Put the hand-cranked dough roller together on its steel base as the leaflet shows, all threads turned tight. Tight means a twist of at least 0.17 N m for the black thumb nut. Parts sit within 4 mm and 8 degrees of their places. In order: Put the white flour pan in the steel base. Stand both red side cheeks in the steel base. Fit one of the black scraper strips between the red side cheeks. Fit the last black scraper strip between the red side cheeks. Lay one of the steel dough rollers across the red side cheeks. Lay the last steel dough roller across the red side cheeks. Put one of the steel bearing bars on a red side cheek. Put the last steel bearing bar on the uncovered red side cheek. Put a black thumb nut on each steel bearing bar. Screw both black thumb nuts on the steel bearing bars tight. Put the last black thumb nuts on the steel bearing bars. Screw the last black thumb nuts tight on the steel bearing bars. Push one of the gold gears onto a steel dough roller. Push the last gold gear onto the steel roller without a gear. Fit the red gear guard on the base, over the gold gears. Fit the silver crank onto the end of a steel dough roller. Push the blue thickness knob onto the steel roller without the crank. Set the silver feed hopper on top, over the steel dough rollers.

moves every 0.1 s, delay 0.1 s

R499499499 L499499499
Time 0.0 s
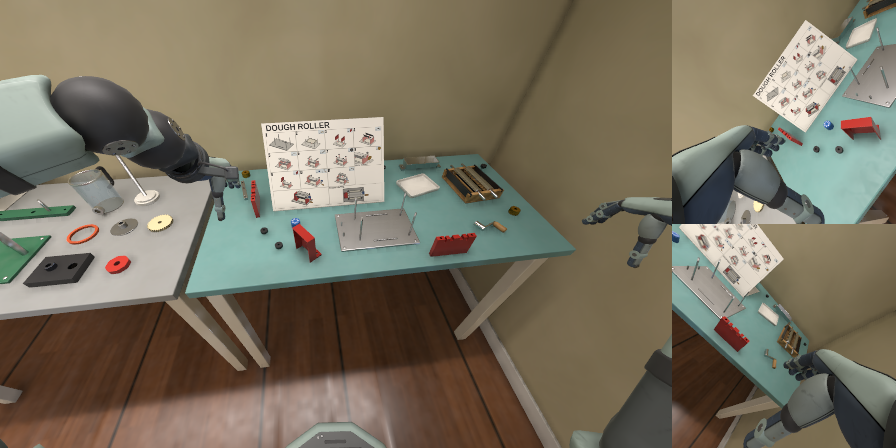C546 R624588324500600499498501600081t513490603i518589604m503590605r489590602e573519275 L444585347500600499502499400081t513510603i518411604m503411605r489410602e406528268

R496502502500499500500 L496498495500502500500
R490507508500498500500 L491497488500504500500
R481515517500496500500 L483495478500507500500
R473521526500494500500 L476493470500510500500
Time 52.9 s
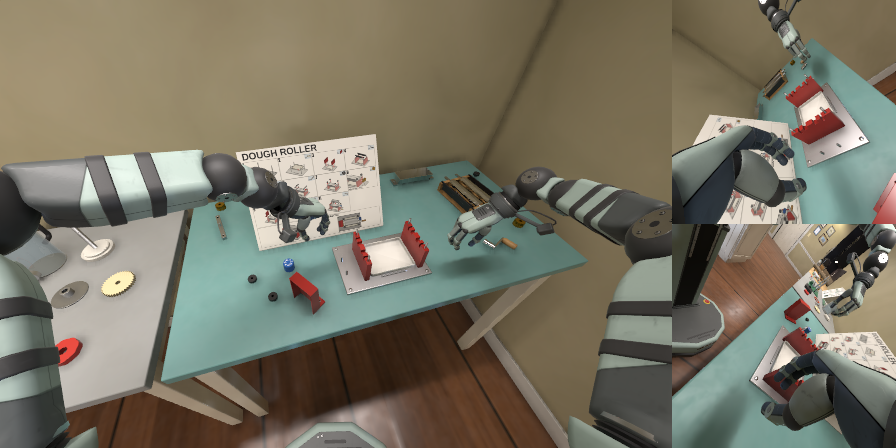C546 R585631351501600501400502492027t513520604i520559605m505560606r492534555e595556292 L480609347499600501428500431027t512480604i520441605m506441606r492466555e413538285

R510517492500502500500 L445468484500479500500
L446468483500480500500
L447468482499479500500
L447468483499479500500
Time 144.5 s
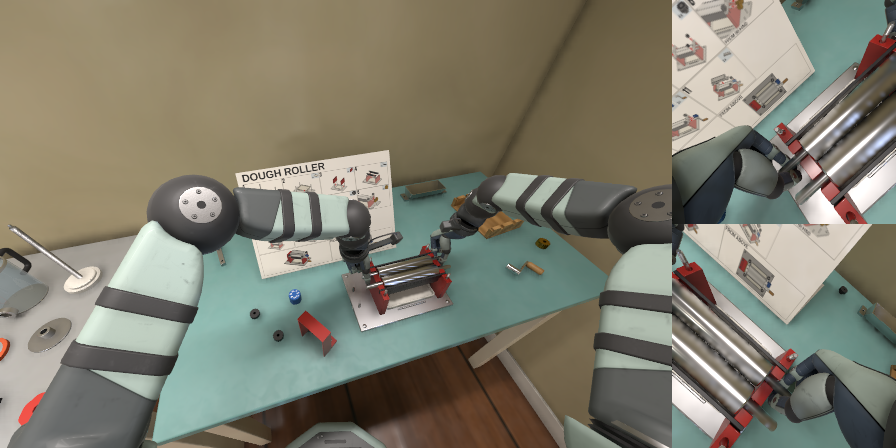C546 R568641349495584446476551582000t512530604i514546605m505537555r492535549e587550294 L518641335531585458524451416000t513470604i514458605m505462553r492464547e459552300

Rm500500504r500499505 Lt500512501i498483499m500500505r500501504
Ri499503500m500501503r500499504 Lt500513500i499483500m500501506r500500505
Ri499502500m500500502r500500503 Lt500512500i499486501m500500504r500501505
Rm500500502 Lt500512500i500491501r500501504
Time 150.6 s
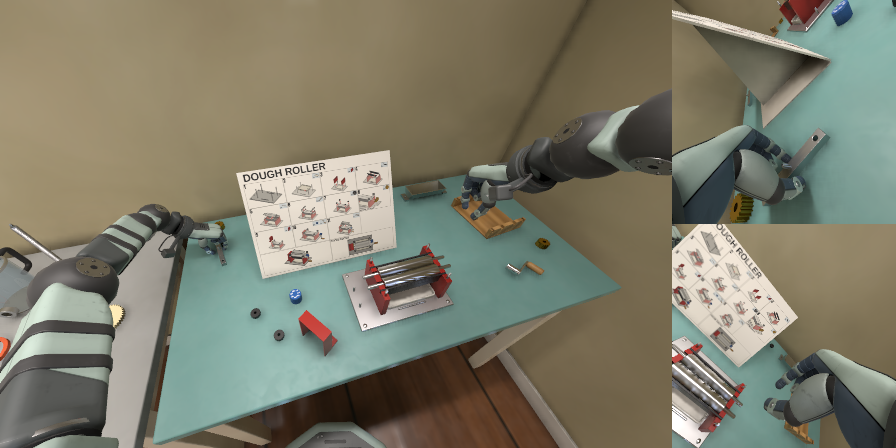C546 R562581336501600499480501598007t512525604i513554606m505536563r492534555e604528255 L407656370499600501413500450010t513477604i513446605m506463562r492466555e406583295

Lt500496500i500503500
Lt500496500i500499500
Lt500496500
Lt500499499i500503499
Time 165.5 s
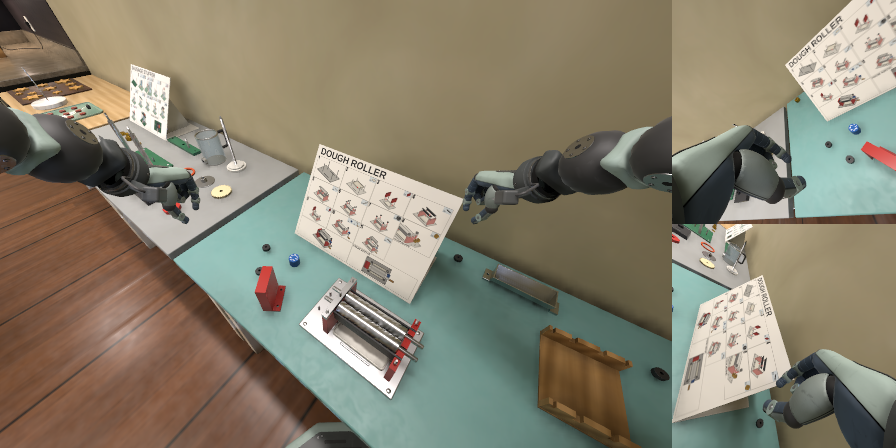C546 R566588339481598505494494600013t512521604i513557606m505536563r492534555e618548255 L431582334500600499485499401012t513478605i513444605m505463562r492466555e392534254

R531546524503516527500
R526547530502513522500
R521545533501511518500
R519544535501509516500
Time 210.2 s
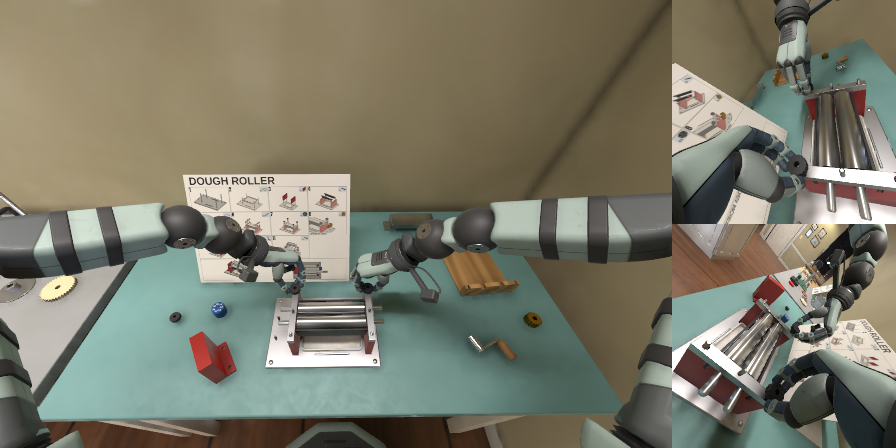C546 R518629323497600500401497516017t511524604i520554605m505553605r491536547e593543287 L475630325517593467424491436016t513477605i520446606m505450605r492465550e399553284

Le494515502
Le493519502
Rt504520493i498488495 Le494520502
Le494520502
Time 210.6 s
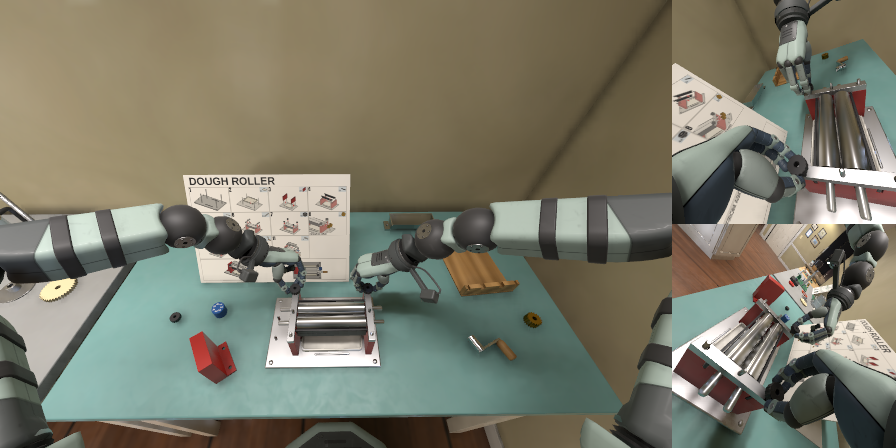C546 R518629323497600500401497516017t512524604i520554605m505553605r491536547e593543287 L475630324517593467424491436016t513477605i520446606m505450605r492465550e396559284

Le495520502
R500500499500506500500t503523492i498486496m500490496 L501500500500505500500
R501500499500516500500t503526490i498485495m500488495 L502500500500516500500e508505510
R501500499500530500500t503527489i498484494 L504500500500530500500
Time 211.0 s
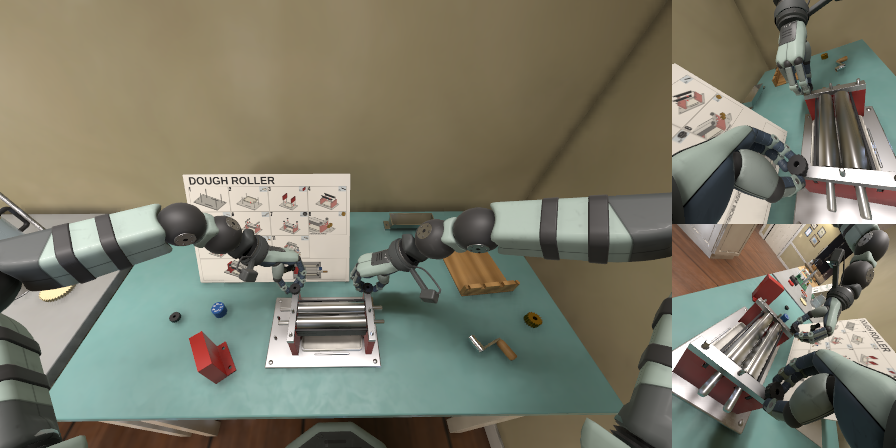C546 R518629323498600501402498522017t513524604i520554605m505553605r491536547e593542286 L475630325515593466421491440016t513477605i520446606m505450605r492465550e397564286

R501500499500544500500t503526490 L506501500500544500500
R500500499500549500500t502524491i497486495m500489495 L507500499500549500500
R500499499500547501500t502522491i497487495m500490495e464479507 L506500498500548500500
R500499499501544500500t502520493i497488496m500491496 L505500497500545500500t500492498m500500499
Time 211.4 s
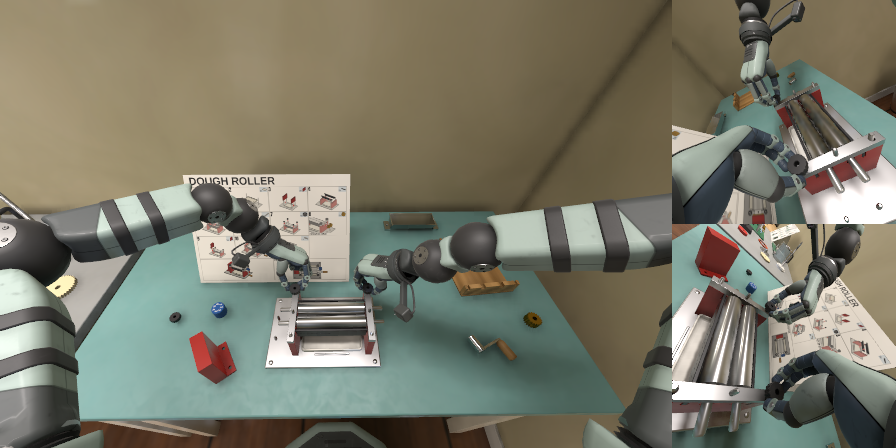C546 R518629323499600501432498573017t513524604i520553605m505553605r491536547e585536286 L476630325493593463401491495017t514477605i520446606m505450605r492465550e415558297

R500499499501543500500 L505500497500543501500t500491498i499507498m500501499
R499499499500542500500i498488496 L504500496501542501500t500490497r500500499
R499499499500543501500 L503500495501543500500t500487496i499509497m500503499r500499498
R499499499500548501500e426494497 L503500493500547500500t500486496i499510497
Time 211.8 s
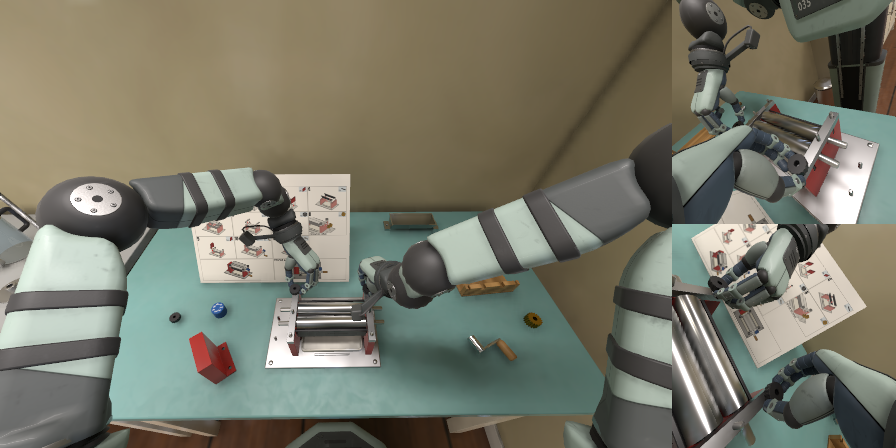C546 R518629323501600502485498599017t512523604i520553605m506553605r491536547e556526287 L477630324473593474416491554015t513476605i520446606m505451604r492465550e441550301

R499499499501552500500 L502500493500551501500t501485496i499511497m500503499r500499498
R499499499501555500500 L502500492501554501500i498512497m500502499
R499499499501551500500t505520493i498489496 L500500492500551501500
R499499499500532501500m499492497 L499500494500531500500t503493498i498509497m500499500r500500499
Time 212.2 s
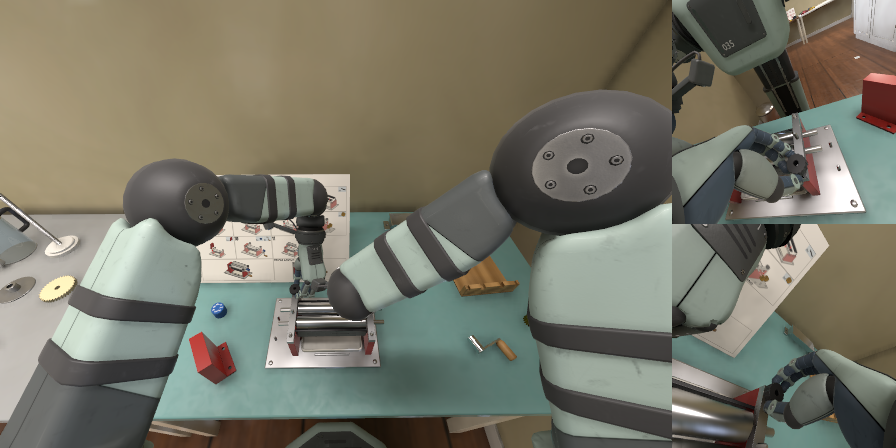C546 R518629323503600502556497583017t511523604i520553605m506553605r491536547e532528286 L478630323463593499474491596012t511475604i520446606m505454603r492464548e469543294

Rt506520494 L499500497500511500500i499508498m500498501
Rt505521493 L499500499t503494499i499507498m500497501
R499499499500501500500m499491496 Lt503496499i499506498m500497501r500501502
hold
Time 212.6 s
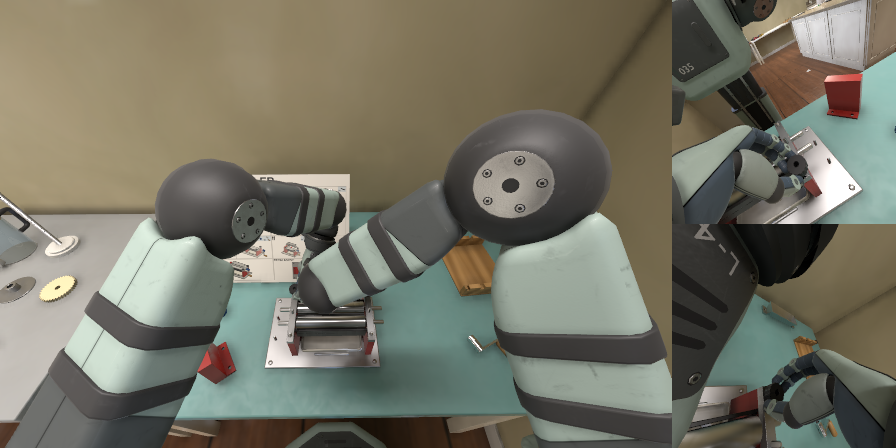C546 R518629323503600501570497571017t512523604i520553605m505553605r491536547e531529286 L478630322463593505492491599015t512476604i520446606m505452604r492464547e472542292

Lr500501503
R499499499500499500500t503516495i498492497m500494497 Lt502496499i499504499r500500501
R499499499500498500500t501505499i500498499m500498499 L499500499500498500500t500499500i500501500r500500499
R499499499500495500500t500499500i500501500m500501500 L499500500500495499500t500501500i500499500
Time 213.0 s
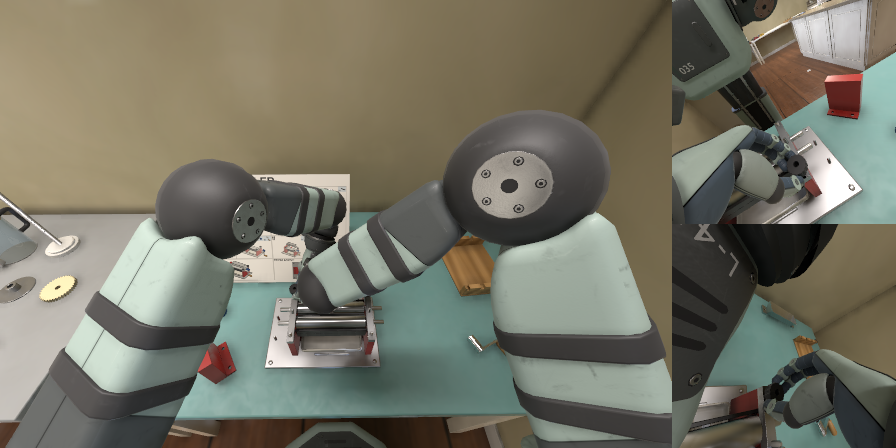C546 R518629323503600501570497572017t513523604i520553605m505553605r491536547e531529286 L478630322463593505491491599016t512477604i520446606m505450604r492465549e471542292

R499499500500487500500 L499500501500487498500
R499499500500478500500t500499500m500501500e516496501 L498500502500479498500t500501500i500499500m500499500
R499500499500468500500t500499500i500501500m500501500 L497499503500468497500t500501500i500499500m500498500
R500500499500459500500t500497500i500503500m500503500 L497499503501459496500t501504500i500497500m500496500
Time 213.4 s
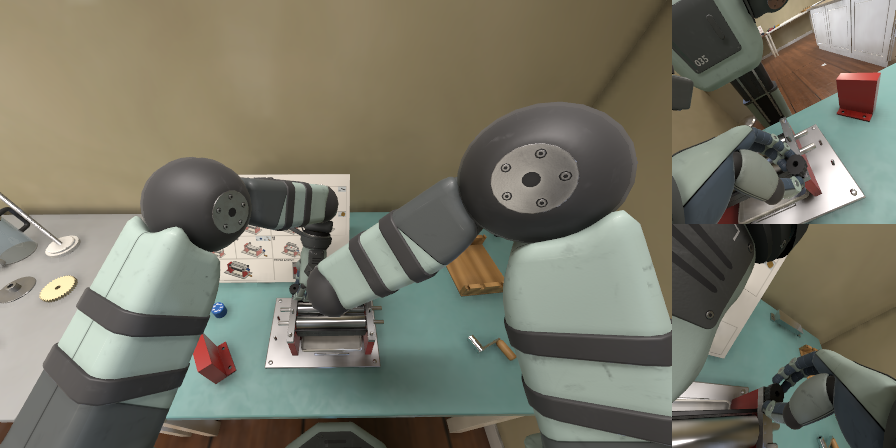C546 R518629323502600502552497586021t513521605i520554605m505555605r491536547e537527286 L478630323464593497469492595019t511478604i520444606m505450604r492465548e460544297

R500499499500455500500t500496500i500504500m500504500 L497499503502454495500t501505500i500495499m500493500r500500502
R500499498500454500500 L496499502503454496500t501503500i499496499m500493501r500501505
R501500498500455500500t500499500i500502500r500499502 L496498501503455496500t501500500i500499500
R502500498500457500500t500501500m501501500r500498505e581522505 L497498500503457497500r500501505
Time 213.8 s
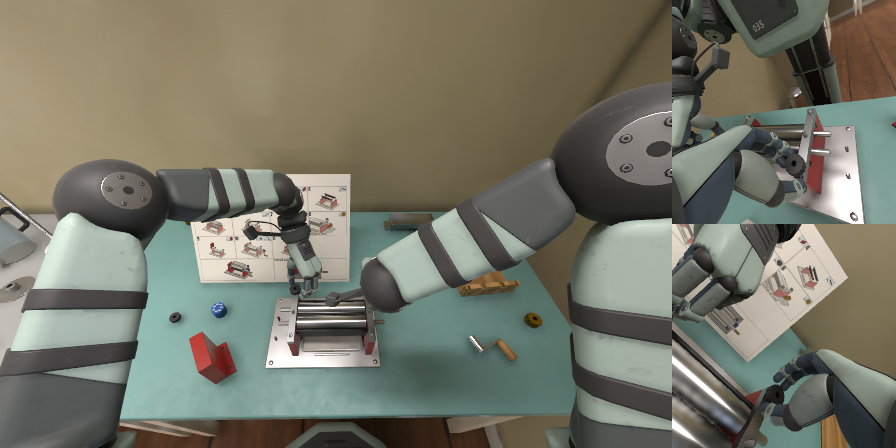C546 R518629323500600502490498600028t513517605i520558605m505558605r491536547e561526287 L477630323478596481418492557028t512482604i520440605m505443605r492466551e430549298

R502500499499457500500t500502500r500498506 L497498500503458497500
R502500499499456499500r500499505e562526494 L497499499504457498500i500501500r500500502
R501500499500453499500r500500504e543520492 L496499498505454499500r500500501e450511474
R499499499500450500500 L496499497506450500500
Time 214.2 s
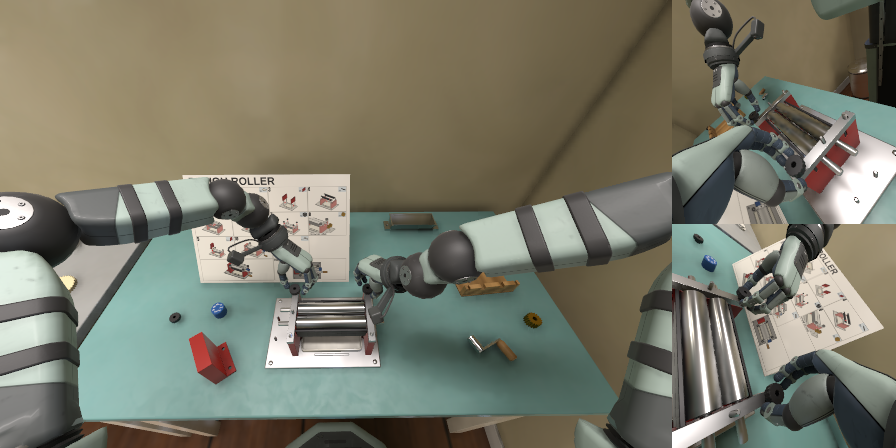C546 R518630323500600500434500575027t513519605i520559605m505559605r491534553e586536285 L476630323494597477400493498027t513481604i520441606m505442605r492466555e405555290

R500499499500446500500r500500502 L497498496506446500500
R501500499500444500500 L498499496506445501500
R501500500500447500500 L499499497505447502500
R500500500500450499500 L500500497504451503500e517484508
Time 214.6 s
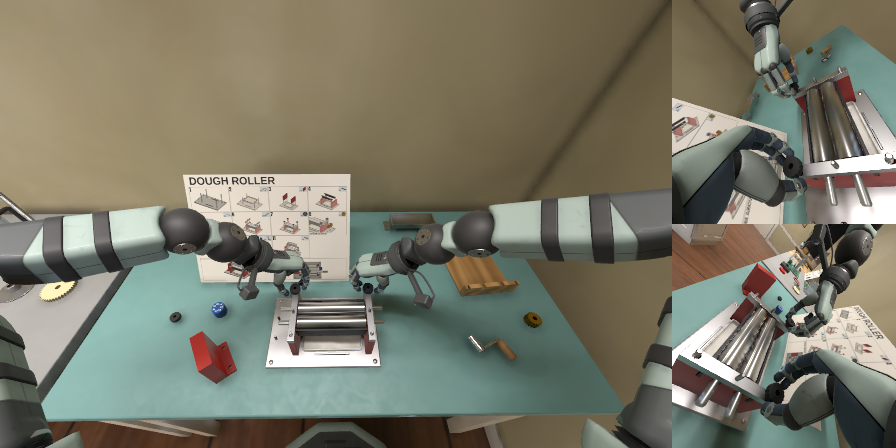C546 R518629323499600500400499509027t513519605i520559605m506559605r491534555e588541289 L475630323507599486429495430027t513481604i520441606m505442605r492466555e398553283

R500499499500454499500 L500499497504455503500
R500500498500457500500 L501498497503457504500
R500500498500459500500 L501499497502458504500
R500500498500457500500 L502499498502457504500e579472518
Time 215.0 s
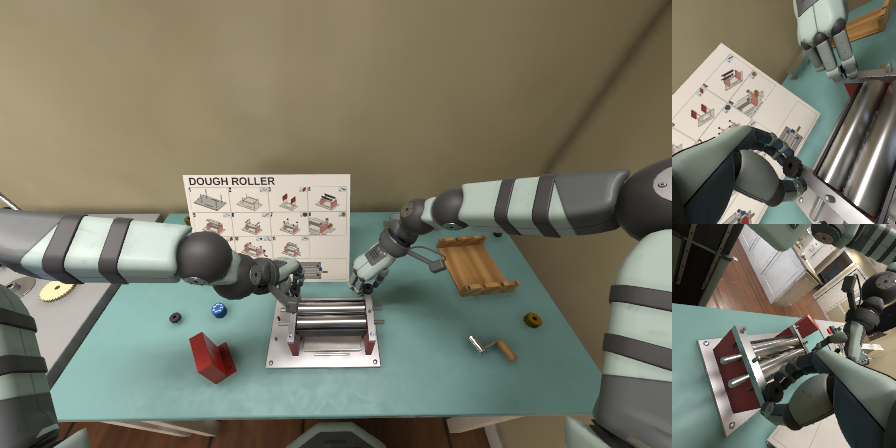C546 R518630323499600500415499447027t513519605i520559605m506559605r491534556e575540295 L475630322508600495485496401027t513481604i520441606m505442605r492466555e417542290

R500499498501456499500 L502498499501456505500
R499500498501453499500 L502498499500452505500e586478499
R498500498501448499500 L501499498499447505500e590478485
R499499498500459500500 L500499499500457505500e568486483
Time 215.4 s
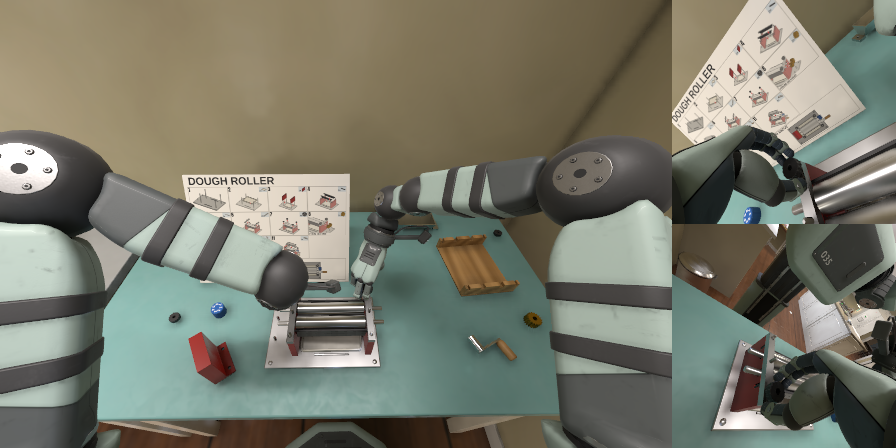C546 R518629323500600500465500406027t513519605i520559605m506559605r491534556e552538297 L475630322502600499548498412027t513481604i520441606m505442605r492466555e451532290

R500499498500479500500 L501499499500478502500
R500499499 L500499499
hold
L500500499500500500500
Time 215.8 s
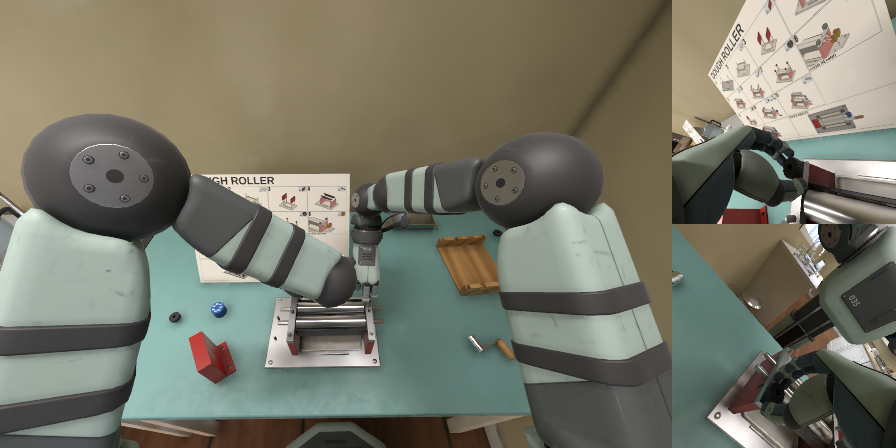C546 R518629323499600500493500400027t513519605i520559605m506559605r491534556e545538297 L475629322500600500572500430027t513481604i520441606m505442605r492466555e459531288

hold
Rm500499500 Li500502500
R500500499500502500500t500504500i500496500m500496500 L500499499500501501500t500496500i500505500m501503500
R500500500501504500500t500505500i500495500m500494500 L500499499499503501500t500495500i500507500m501504500
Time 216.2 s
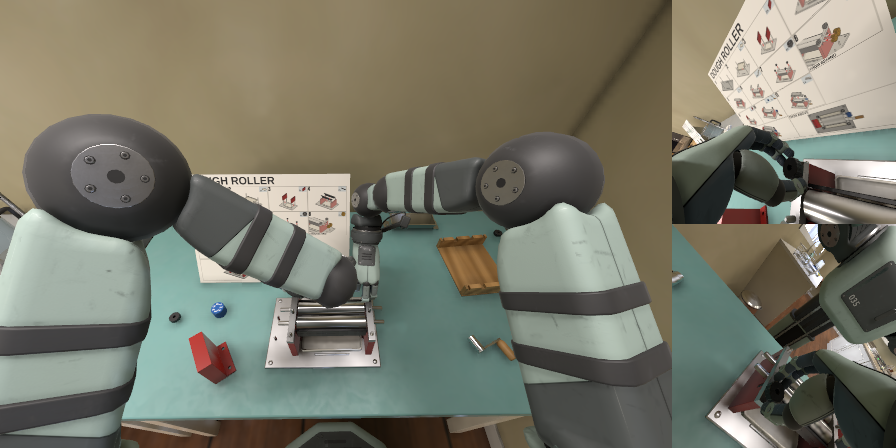C546 R518629323499600500493500400027t513519605i520559605m506559605r491534556e545538297 L476629322499600500572500430027t513481604i520442606m505442605r492466555e460531287

R500500500501509500500m500494500 L500499500499509501500t500495500m500505500
R500500499500516500500t499505500i499500500 L500499499500517500500t500496500i499501499m500504500
R500500499500527500500t500509497i499494498m499495497r500500499 L500499498500527499500t501490498i499507498m500504499
R500499499500537500500t503524491i498487496m499488494r500500497 L500500499500537499500t502476491i498514495m500510495r500500498
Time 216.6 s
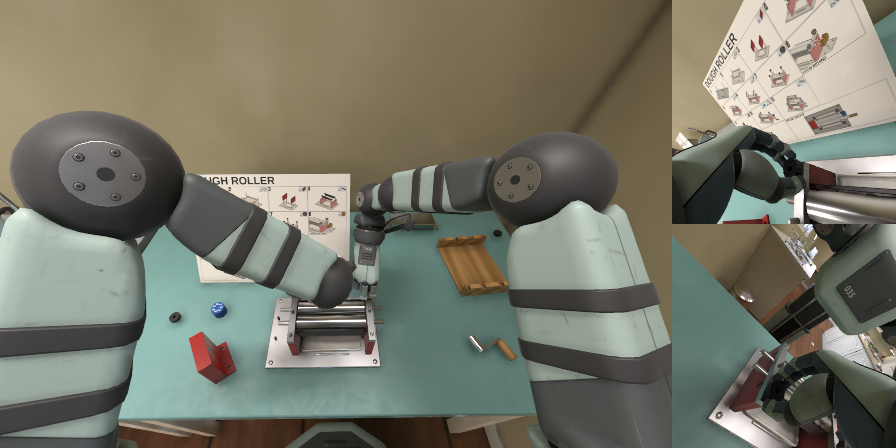C546 R518629323500600500475500403020t512523605i520556606m506555606r491534556e553538298 L476629322498600499558500419020t513477605i520444606m505445606r492466555e455529287

R500499499500544500500t505535482i497481492m499483490 L500500499500543500500t502475490i498516495m499511495
R500499499500546500500t504528488i497485495m500486494 L500499498500546500500t501478491i498513495m499510495r500500497
R500498499500545501500t504529487i497484494r500500498e550506490 L500499499500546500500t501479492i497513496
R500498499500544501500i498484495m499486494r500500498 L499500499500545499500t501480493m500510496r500500498
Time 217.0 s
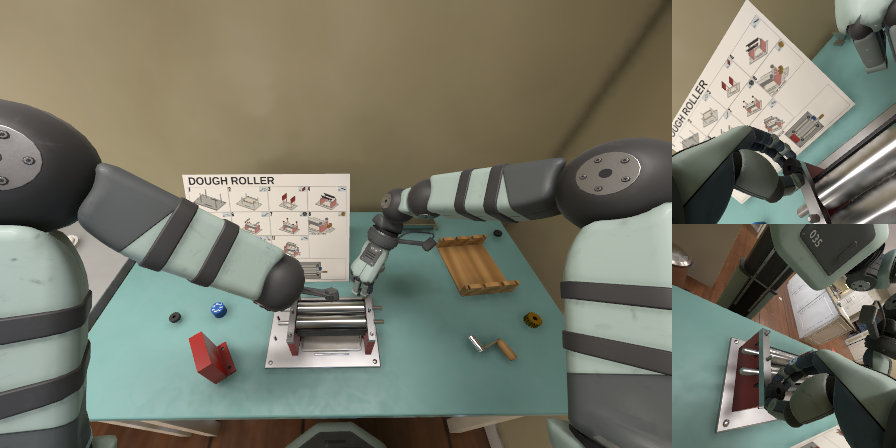C546 R518630323501600500424501435016t512525604i520555605m506553605r491534553e574540295 L475629322498600499501499400016t513475604i521446605m504446605r492466553e433529286

R501498498500543500500t504527488i498485495r500500498 L499499499500544500500t502481494i498512497m500509497r500500498
R501498498500543500500t504524491i498487496m498488495r500500498 L499500499500544500500t502481494r500500498
R500499498500546500500t504522491r500500498 L500500499500546500500m501508497r500500498e454523489
R500499498500548500500t504521492i497488496m499489495r500501498 L500500499500548500500i498511496r500500498
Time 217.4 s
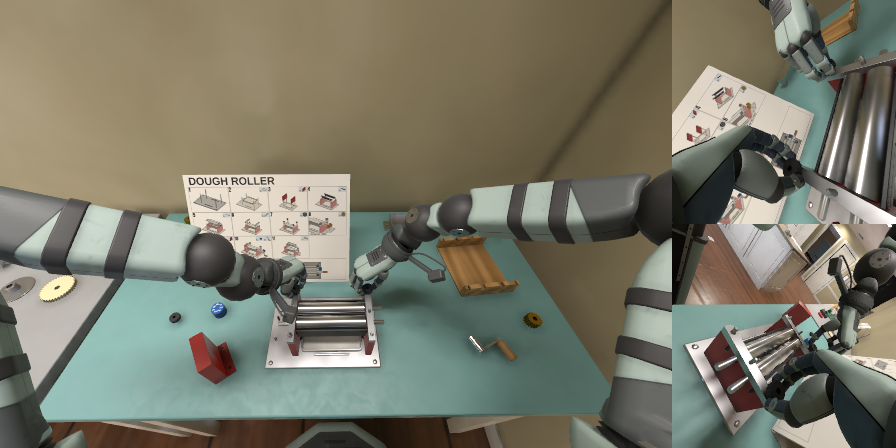C546 R518630323501600500400501493016t512525604i521554605m505554605r491534550e588540288 L476630322499600499442499419017t513476604i521447606m504447605r492466550e408539281

R500499499500551500500t504519493i498490497m500491496r500501498 L500500499501553500500t501482494r500499498
R500499499500554500500t504518494r500501498e494489495 L499500500500556500500t501483495i498509497m500506498
R500499499501553500500m501492497 L499500500500554500500t501484495r500499499
R500499499501550500500r500501499 L499500500500550500500t500485495m499505498r500499499
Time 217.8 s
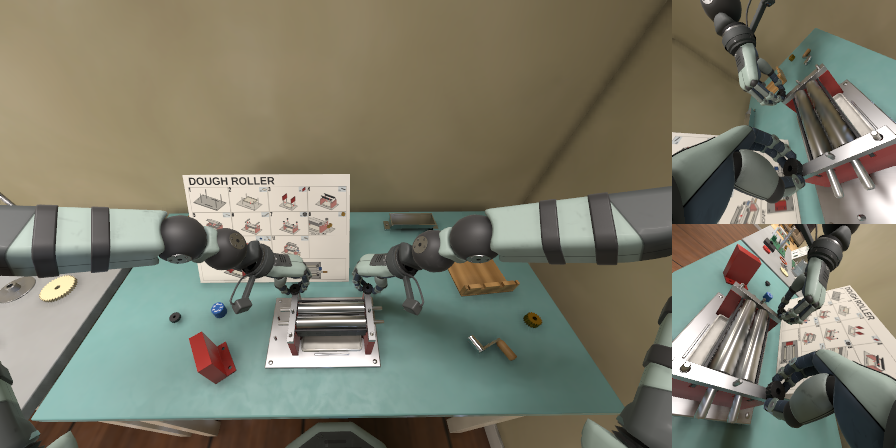C546 R518630323501600499422502562017t512525604i521554605m504553605r491535548e586536286 L476630322499600500402499480017t513476605i521447606m506446605r492465548e406543283

R499499499500547500500 L499500499501547500500i498509497
R498499499500545500500 L499500499500545500500
R498499499500545500500 L500500500500545501500t500482494i498511496m500508497r499499499
R498499499500547500500 L500500500500547501500t501480493i498514496m500510496
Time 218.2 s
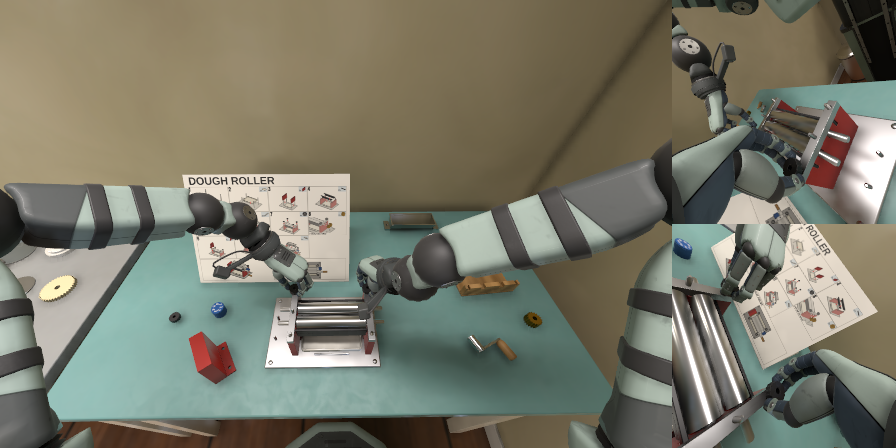C546 R518630323500600498477502597017t512524604i521554605m506553605r491536547e560526286 L475630322501600500410501544017t513476604i520446606m505446605r492465547e419542291

R498499499500551499500e429498497 L500500499501551501500t501477491i498515495m500511495
R498499499500555499500 L500500499501554501500
R498499499500557499500 L501500499501556501500t501479492i497513495
R498499499501542500500 L501499499500541501500t501486496i498510497m500507498
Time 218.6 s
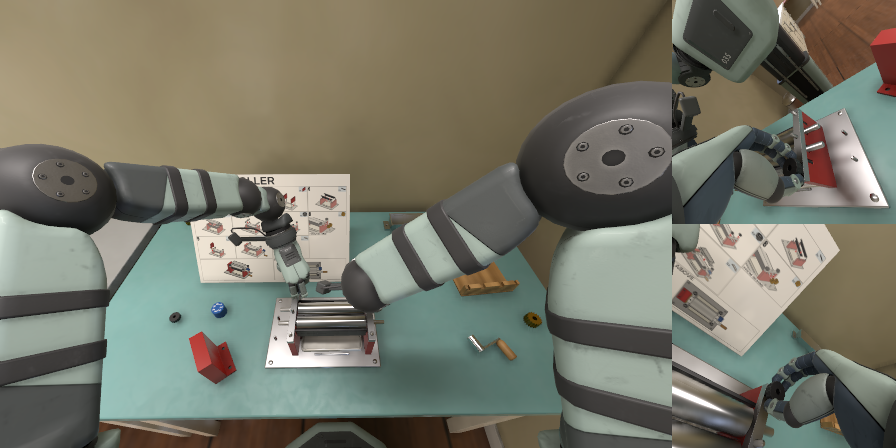C546 R518630323500600498548501588017t512524604i521554605m506554605r491536547e535527285 L475630323501600500464500593016t512475604i521447606m505446605r491464547e445538295

R498499499501520500500 L500499499500519501500t501485495m500507497
hold
Rt506518494 Lt500488497i498509498m500505498
hold
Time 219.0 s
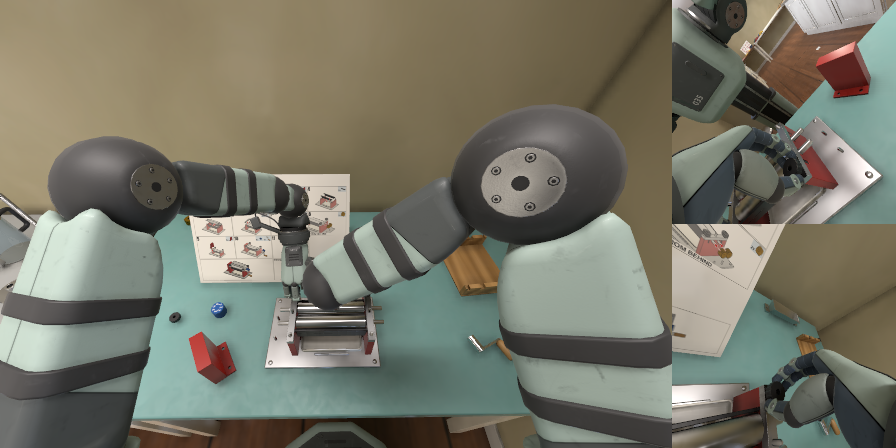C546 R518630323500600499570500571017t512524604i521554605m506554605r491536547e532528285 L475630322500600500490500600017t512476604i521446606m505446605r491464547e451538295

hold
R498499500499498500500t504517495i498491498 L500500500500498500500t501489497i498507498
R498499500499495500500t502508498i499496499m500496499 L500500500500495500500t500495499i499503499m500502499
R498499500500488500500t499500500i500500499m500501500 L500500500500488500500t500500499i501500500m500499500
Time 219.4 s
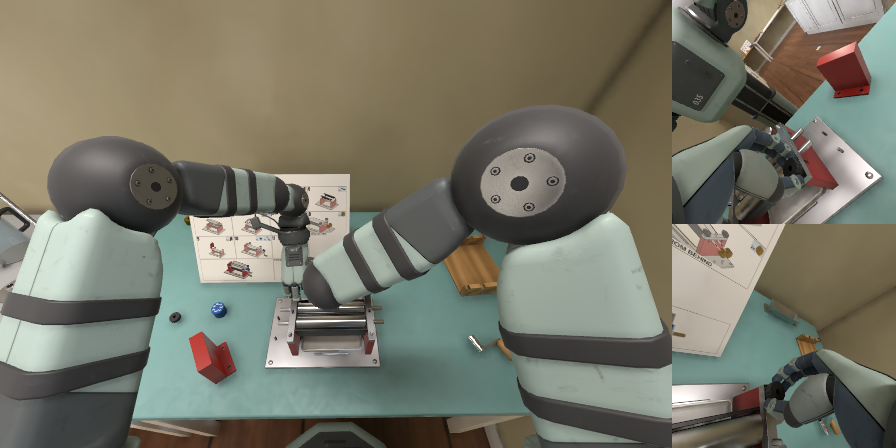C546 R518630323500600499569501573017t513524604i521554606m506554605r491536547e532528286 L475630323500600500488500599018t512476605i520446606m505446605r491464547e450538295

R498499500500480500500t500499500i500500499 L500500499500480499500t500501500i501500500
R499499500500468500500i500501500m500501500 L500500499500468499500t500501500i500499500
R500500499500459500500t500499500m500501500 L499500499500459500500t500501500m500499500
R500500499500454500500t500499499i500502500m500501499e550497506 L499500499500454500500t501502500i499498500m500498500
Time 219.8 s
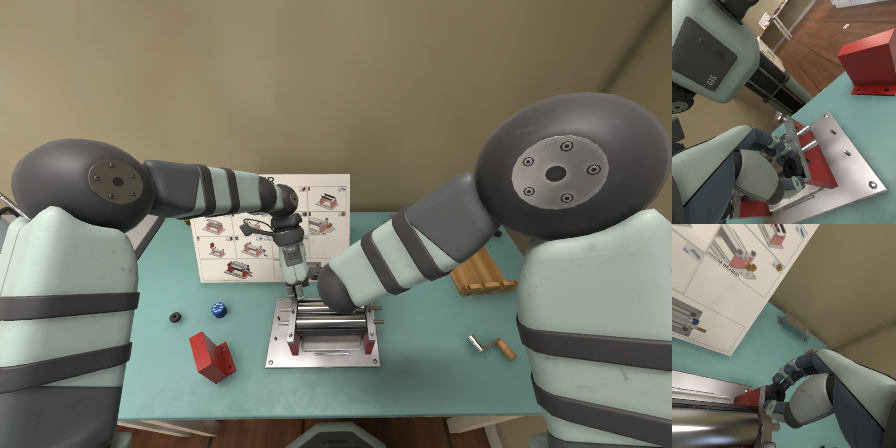C546 R518630323500600499540501592021t513522605i521555605m505556606r491536547e541525285 L476630323501600500455500589021t512478604i521444607m505444605r491464547e435540295

R501499499500453500500t499496499i500504500m500504499 L500499499500453500500t501504500i499496499m500496499
R502500499500454500500 L501499499500454500500i499496499
R503500499501455500500t500498500m500503500r500500501 L502499499500455500500t500502500
R502500499500456500500m500501500r500499504e568521499 L501499498500456500500m500500501r500501501e464506483
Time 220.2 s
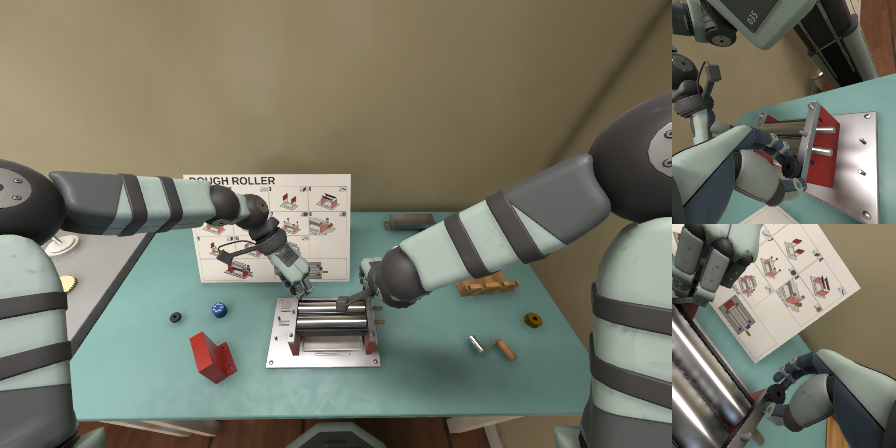C546 R518630323500600499475501597028t512518604i521559605m505559605r491536547e569528287 L476630322500600500409500542028t513481604i520441606m505440605r491464547e415542288

R501500499500453500500t500501501r500498505e549515493 L501499498501454500500i500499500m500501501r500501504
R500499499500449500500i499500500r500498506 L500499498501450500500t500499500i501500500r500501505
R500498499501445500500 L500499499500447500500i500501500r500500505
R500499499500443500500r500500503 L500499499500444500500r501501504
